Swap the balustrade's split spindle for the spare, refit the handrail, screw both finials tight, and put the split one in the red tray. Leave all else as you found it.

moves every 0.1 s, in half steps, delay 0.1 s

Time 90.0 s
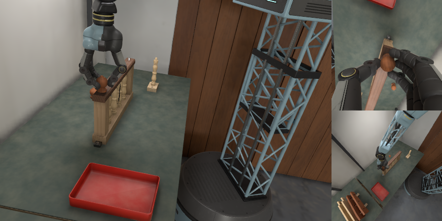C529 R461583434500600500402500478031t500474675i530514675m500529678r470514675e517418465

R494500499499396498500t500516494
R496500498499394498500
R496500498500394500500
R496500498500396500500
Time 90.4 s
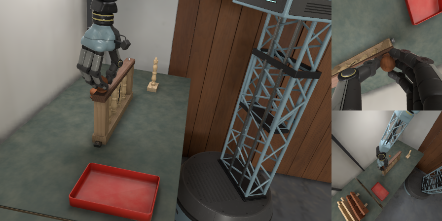C529 R461583435500600500447500415031t500474675i530514675m500528679r470514675e511418475

R496500498500396500500
R496502501500396500500
R496500501500398500500
R496498501500400500500t500514495i500499500m500480494r500499500
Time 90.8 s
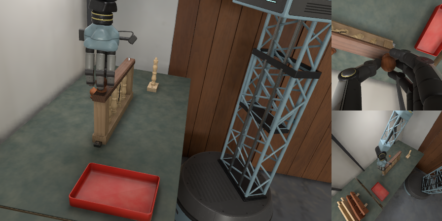C529 R460583435500600500532500405031t500476675i530514675m500530679r470514675e504422488

R496498501500402500500
R497496500500404500500e475522555
R496494498500406500500t500512496
R496492498500408500500
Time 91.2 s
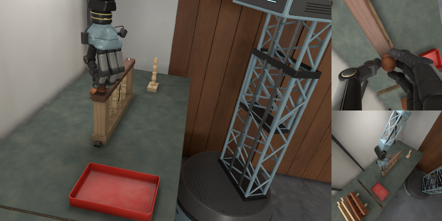C529 R460582435500600500588500452031t500477675i530513675m500531679r470513675e499426499

R497494497500408500500t500510497i500501501m500482495r500501501
R497492497498408501500
R497494500498426501500t500509497i500502500m500483495
R497492500500456500500t500508497i500501500r500501500
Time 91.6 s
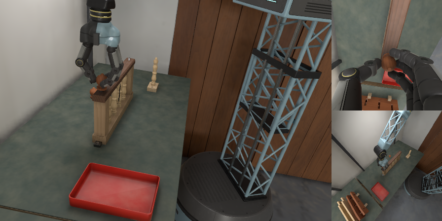C529 R459580434500600500599500515031t500476675i530515676m500531679r470514676e496430507

R500494497500480500500t500507498i500502500m500484496r500502500
Rm500482495
hold
Rt500509497m500482495
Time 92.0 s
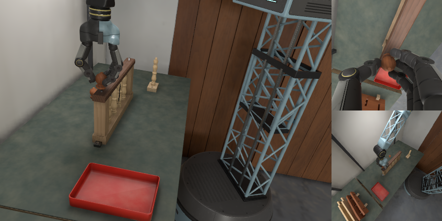C529 R459580434500600500597500524031t500475675i530516676m500530679r470516676e496431508

hold
R500492500
R501480502
R489472506500508500500
R469470516500520500500
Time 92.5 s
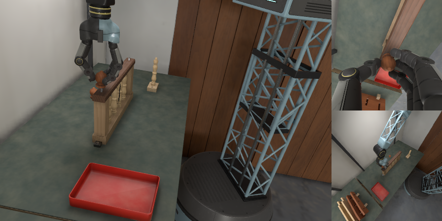C529 R459578434500600500597500524031t500475675i530516676m500530679r470516676e496429508

R445480525500536500500
R426492533500548500500
R416502536500556500500
R414510538500560500500
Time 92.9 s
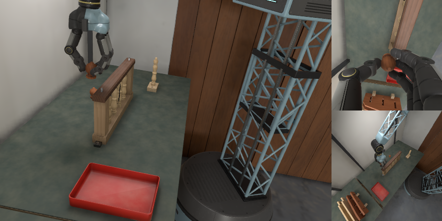C529 R446573440500600500600500494031t500475675i530516676m500530679r470516676e496430511

R420528535500560500500
R433554529500558500500
R451580520501552502500e480570483
R473600512501544502500
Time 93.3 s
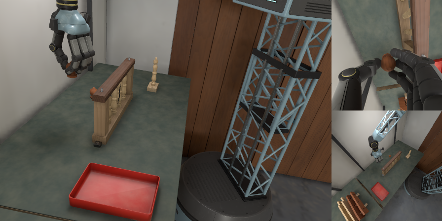C529 R430582446501600500587499451031t500475675i530516676m500530679r470516676e492442509

R491612505500536503500
R500618500500530503500
R502618499500528503500
R503616497500528503500
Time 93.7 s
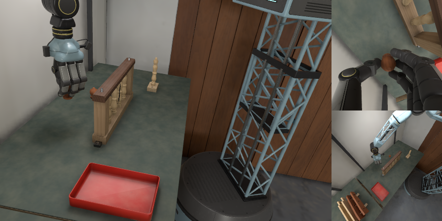C529 R427603448501600500572499431031t500475675i530516676m500530679r470516676e489456504

R503606500500526503500i500499500m500481494r500499500
R504592499500520500500
R503570500500514500500
R501548502
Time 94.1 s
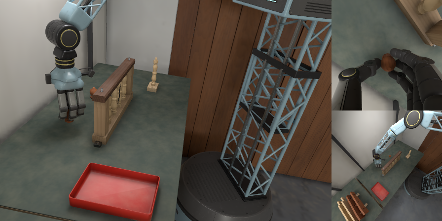C529 R427628447501600500556499417031t500475675i530516676m500530679r470516676e489478498

R502526499t500505499m500491498
R502512499t500501500m500500501
Rt500500499i500501500m500501500r500501500
Rt500500499i500502500m500501500r500502500
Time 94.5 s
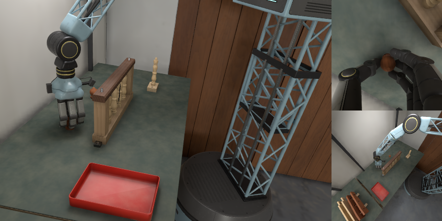C529 R427633448501600500555500417033t500474676i530516676m500531680r470515676e489481497

Rt500499500m500501499
Rt500498500i500502500r500502500
Rt500494500i500506500m500504499r500506500
Rt500491500i500513501m500506499r500513501
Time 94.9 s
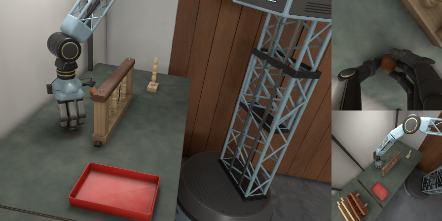C529 R427633447501600500555500417036t500473675i530518676m500532679r470518676e489481497

Rt500491501i500515502m500506500r500515502
Rm500503500r500512502
Ri500506501m500500499
Rt500498500m500498500
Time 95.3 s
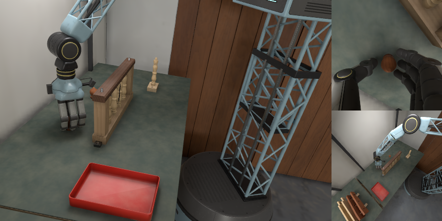C529 R427633447501600500555500417050t500465676i530532678m500538679r470532678e489481497

Ri500502500
Rm500498500r500501500
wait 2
R500486500500504500500
R500468500500506500500
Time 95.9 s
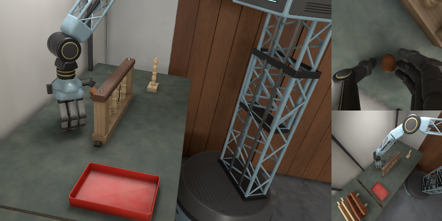C529 R427632447501600500554500416049t500463676i530535678m500535678r470535678e489480497

R500442500500510500500
R501424502500514500500
R499400498500516500500
R500384500500520500500e507400515
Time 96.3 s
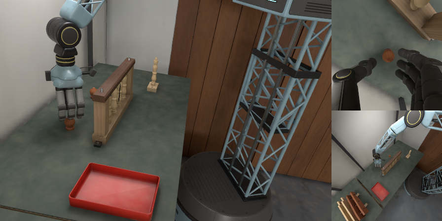C529 R427619447500600500548500412049t500463676i530535678m500535678r470535678e489469498

R501376502500524500500
R504378505500528497500
R510386509500538497500
R521398516500550497500t500499500i500501500m500501500r500501500
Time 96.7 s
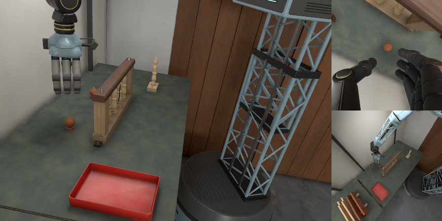C529 R429590448499600500525500403049t500463676i530535678m500535678r470535678e493441501

R536422527500564497500
R545446535499574498500t500498500i500502500r500502500
R553472542500580497500m500501500
R557488544500582497500m500501500
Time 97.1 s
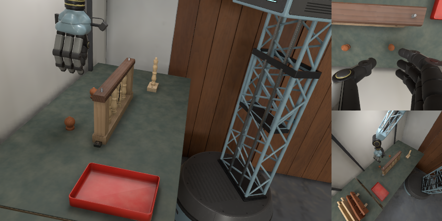C529 R438577456500600499471499404051t500461676i530536678m500536678r470536678e501422500

R557498544502582499500t500499500i500501500m500502500r500501500
R556498545502582499500t500498500i500501500r500502500
R557498544499582498500i500502500
R558500545499582498500m500501500
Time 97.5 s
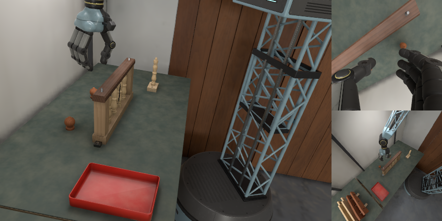C529 R451577465500600499420499440054t500460676i530538678m500538678r470538678e507412496

R558500545502580499500t500498500i500502500m500502500r500501500
R556500542502578499500r500501500
R548500536502568499500r500502500
R540500532502556499500
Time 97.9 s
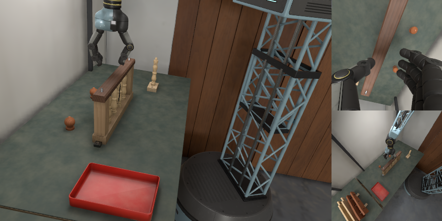C529 R463577474500600500400500494057t500459676i530539678m500539678r470539678e513405491

R526510522502536499500r500501500
R515518511500518500500
R505514503499508498500
hold
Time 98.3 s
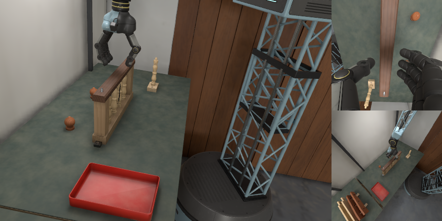C529 R467580478500600500401500513058t500459676i530539678m500539678r470540678e513405490

hold
hold
R500512497
R500528500t500501500m500499500r500499500
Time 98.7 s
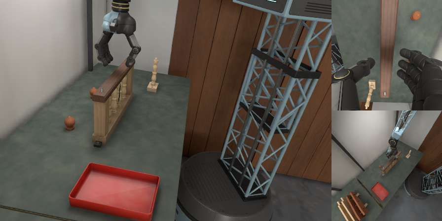C529 R467580478500600500401500513058t500459676i530539678m500539678r470540678e513406490

R500546500
R500554497501498502500i500499500
R502548499
R502534499
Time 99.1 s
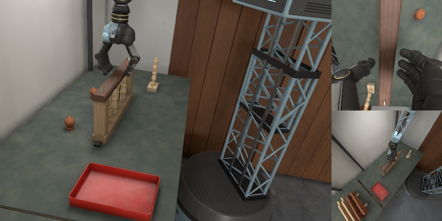C529 R467591477500600500401500512056t500459676i530539678m500539678r470539678e508415488

R501516502
hold
hold
Rt500502500i500499500m500498500r500498500
Rt500506500i500495500m500495500r500495500
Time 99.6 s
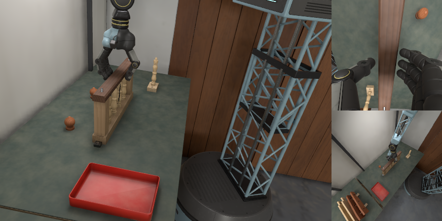C529 R467593477500600500401500512056t500459676i530539678m500539678r470539678e507416487

Rt500509500i500492500m500491500r500492500
Rt500510500i500490500m500490500r500490500
Rt500505500i500496500m500495500r500495500
Rt500501500i500501500m500499500r500499500
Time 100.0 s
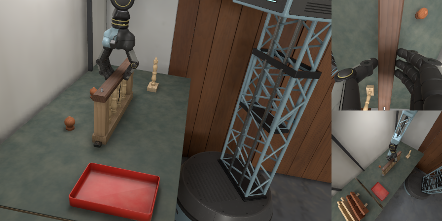C529 R467593477500600500401500512041t500467676i530531678m500531679r470531678e507416487

Rt500512496i500495498m500494498r500495498
Rt500523492i500488497m500488497r500489497
Rt500532487i500483495m500482494r500484495
Rt500530488
Rt500530488i500483496m500482495r500483496
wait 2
R500496500
R500492500
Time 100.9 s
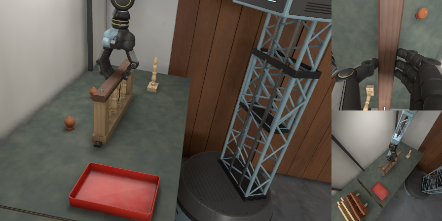C529 R467593477500600500401500512038t500469675i530531678m500530678r470530678e507416487

R500488500
R500484500t500529489r500484495
R500484500
R500484500
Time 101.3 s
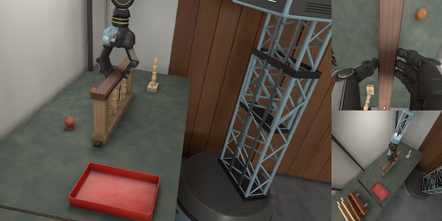C529 R467591477500600500401500512038t500469675i530531678m500530678r470530678e508414488

hold
R500494500
Rt500528489i500484495m500483495
hold
hold
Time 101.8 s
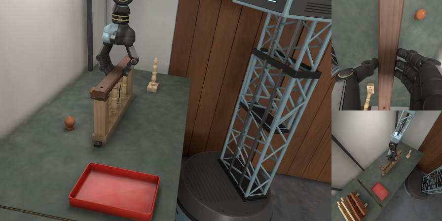C529 R467589477500600500401500512038t500469675i530530678m500530678r470530678e509413488

R500490500
R500478500
R500468500
R501466502
R500470500
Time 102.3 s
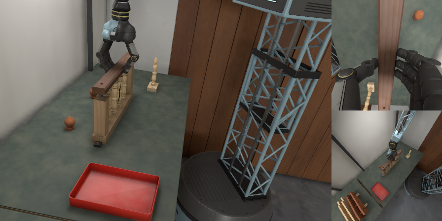C529 R467584477500600500401500512038t500469675i530530678m500530678r470530678e511409489

R500476500
R500484500
hold
hold
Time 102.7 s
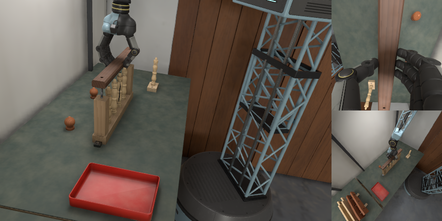C529 R467580477500600500401500512038t500469675i530530678m500530678r470530678e513406489

hold
R514498498
R533496496
R556496492
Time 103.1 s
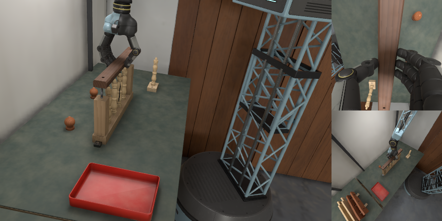C529 R470580477500600500401500512038t500469675i530530678m500530678r470530678e514405488

R576498491
R595508486
R604528484
R582566489
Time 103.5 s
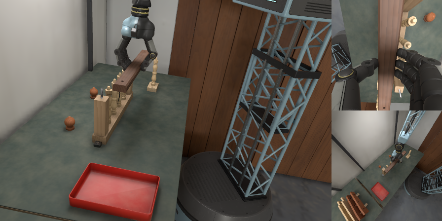C529 R486582475499600500401499512038t500469675i530530678m500530678r470530678e517402485

R546602496
R517620499
R506624501
R503622500
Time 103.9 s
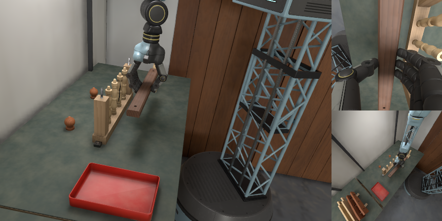C529 R495608473500600500401500512038t500469675i530530678m500530678r470530678e507424477

R501618502
R500604503
R501584502
R500558500
